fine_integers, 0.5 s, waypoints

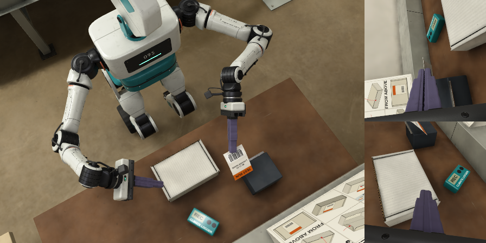R 606 -214 138, 36 64 -68, 87 -49 0, 0. L 637 71 166, 78 -46 -42, -47 2 -88, 0. Base. Camera 863 -195 1330, -33 13 -93, 50 86 -5
60574,-21377,13797,-22143,-12913,-9656,0,63685,7142,16592,-13875,18889,-13671,33,0,0,0

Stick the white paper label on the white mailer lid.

60566,-21367,13805,-22140,-12911,-9658,10,56851,-7081,15660,-13867,18894,-13683,0,-10,0,0
